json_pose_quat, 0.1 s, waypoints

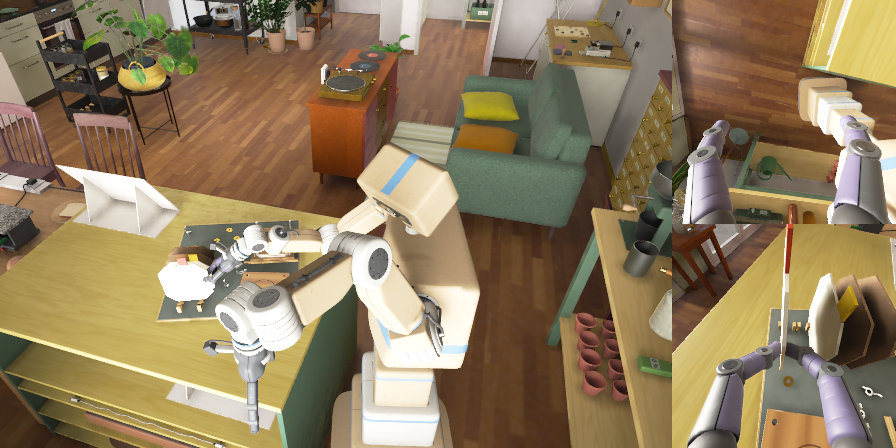R 650 -141 163, 76 8 -65, 10 -99 -1, 0, tips 0 -9 145, 0 5 145. L 339 426 442, 0 0 -100, 0 -100 0, 126, tips 0 75 146, 0 -74 147. Base. Camera 163 905 1241, 4 -78 -63, -100 -4 -1
{"right": {"position": [0.650, -0.141, 0.163], "rotation": [0.024, -0.906, -0.045, -0.419], "gripper": 0.000, "thumb": [0.000, -0.009, 0.145], "index": [0.000, 0.005, 0.145]}, "left": {"position": [0.339, 0.426, 0.442], "rotation": [0.001, 1.000, 0.000, -0.001], "gripper": 0.126, "thumb": [0.000, 0.075, 0.146], "index": [0.000, -0.074, 0.147]}, "base": [0.000, 0.000, 0.000]}

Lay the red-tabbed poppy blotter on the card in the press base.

{"right": {"position": [0.534, -0.153, 0.238], "rotation": [0.021, -0.905, -0.048, -0.422], "thumb": [0.000, 0.017, 0.130], "index": [0.000, -0.030, 0.119]}, "left": {"rotation": [0.000, 1.000, 0.000, -0.001]}, "base": [0.000, -0.001, 0.000]}
